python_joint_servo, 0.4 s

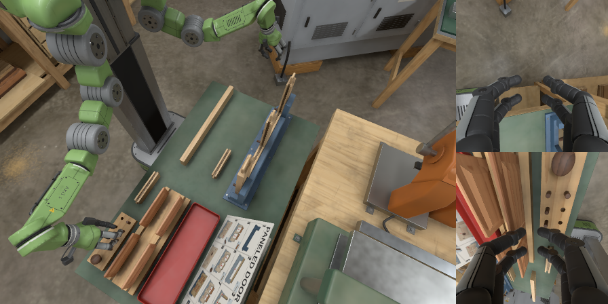R joints 68 11 59 37 138 151 -125, 332 -600 120, 25 26 -93, -97 1 -25, 18, tips 18 -17 147, 18 17 147, -18 17 147, -18 -17 146. L joints 21 -23 80 64 127 127 -71, 496 389 170, 26 24 -94, 97 -7 25, 34, tips 19 25 146, 18 -25 146, -18 -26 147, -18 25 147. Torso joints 669. Base. Camera 712 -497 972, -19 38 -91, 88 47 1
right.servo_j([1.190, 0.186, 1.022, 0.649, 2.416, 2.638, -2.177])
right.gripper.move(0.018)
right.move_thumb(0.018, -0.017, 0.147)
right.move_index(0.018, 0.017, 0.147)
right.move_middle(-0.018, 0.017, 0.147)
right.move_ring(-0.018, -0.017, 0.146)
left.servo_j([0.360, -0.406, 1.399, 1.120, 2.211, 2.220, -1.236])
left.gripper.move(0.034)
left.move_thumb(0.019, 0.025, 0.146)
left.move_index(0.018, -0.025, 0.146)
left.move_middle(-0.018, -0.026, 0.147)
left.move_ring(-0.018, 0.025, 0.147)
torso.move(0.669)
base.move(0.000, 0.000, 0.000)

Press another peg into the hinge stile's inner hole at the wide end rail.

right.servo_j([1.267, 0.520, 0.708, 0.437, 2.405, 2.617, -2.029])
right.gripper.move(0.017)
right.move_middle(-0.018, 0.017, 0.146)
left.servo_j([0.359, -0.406, 1.399, 1.120, 2.210, 2.220, -1.236])
left.move_middle(-0.018, -0.025, 0.146)
